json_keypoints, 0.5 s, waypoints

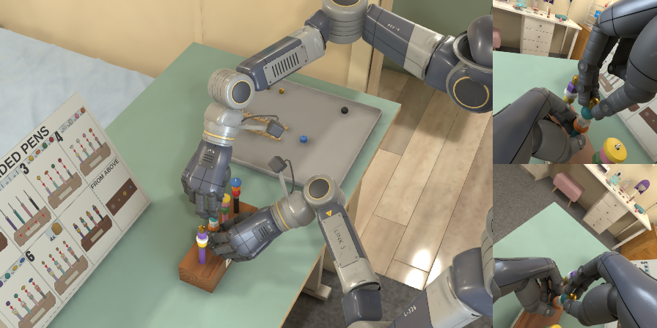R 557 -33 157, 0 0 -100, 30 95 0, 5, tips 16 37 125, 24 57 126, 6 57 126, -9 40 62, -21 40 56. L 558 -33 86, 74 -35 -58, -43 -90 0, 5, tips 15 -38 124, 21 -57 125, 4 -60 124, -12 -54 122, -27 -55 109. Base. Camera 393 808 1111, 9 -71 -70, -99 -12 0
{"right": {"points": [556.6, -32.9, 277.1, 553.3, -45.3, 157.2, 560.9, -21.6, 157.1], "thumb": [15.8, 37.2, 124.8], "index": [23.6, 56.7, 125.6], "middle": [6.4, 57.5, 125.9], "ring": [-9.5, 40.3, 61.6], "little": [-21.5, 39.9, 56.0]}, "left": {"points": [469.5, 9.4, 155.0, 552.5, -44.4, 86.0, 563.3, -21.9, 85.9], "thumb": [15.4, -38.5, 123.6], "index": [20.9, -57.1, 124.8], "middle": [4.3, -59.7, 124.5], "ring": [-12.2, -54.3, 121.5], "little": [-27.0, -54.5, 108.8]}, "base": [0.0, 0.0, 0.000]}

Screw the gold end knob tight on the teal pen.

{"right": {"points": [557.0, -32.6, 277.3, 548.9, -38.7, 157.3, 565.5, -27.6, 157.3], "thumb": [15.5, 42.4, 123.2], "index": [23.1, 55.0, 125.1], "middle": [6.3, 54.7, 124.8], "ring": [-10.0, 40.8, 60.8], "little": [-21.3, 40.0, 56.0]}, "left": {"points": [469.0, 9.4, 154.1, 553.3, -42.5, 85.5, 561.9, -24.5, 85.4], "thumb": [17.5, -52.0, 118.5], "index": [20.5, -48.4, 121.1], "middle": [4.7, -51.6, 121.0], "ring": [-12.2, -53.5, 121.5], "little": [-27.7, -55.2, 108.9]}, "base": [-0.2, -0.2, 0.000]}
